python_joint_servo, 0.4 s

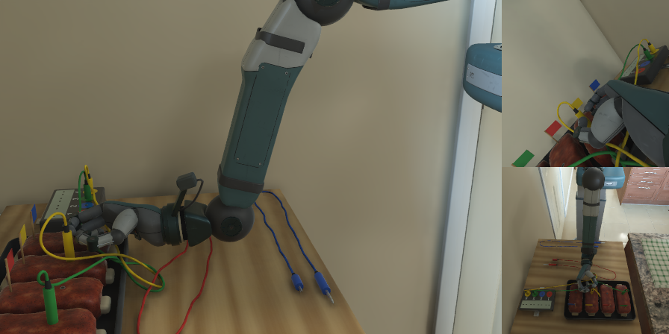R joints 0 87 78 -70 85, 763 33 83, 79 60 -12, 60 -80 2, 7, tips 18 31 106, 18 63 108, 7 44 74. Torso joints 810. Base. Camera 583 795 444, -10 -94 -32, -99 11 0
arm.servo_j([0.002, 1.513, 1.366, -1.219, 1.482])
arm.gripper.move(0.007)
arm.move_thumb(0.018, 0.031, 0.106)
arm.move_index(0.018, 0.063, 0.108)
arm.move_middle(0.007, 0.044, 0.074)
torso.move(0.810)
base.move(0.000, 0.000, 0.000)

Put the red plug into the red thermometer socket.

arm.servo_j([0.041, 1.430, 1.520, -1.247, 1.359])
arm.move_thumb(0.018, 0.031, 0.107)
arm.move_index(0.018, 0.063, 0.109)
arm.move_middle(0.007, 0.044, 0.075)
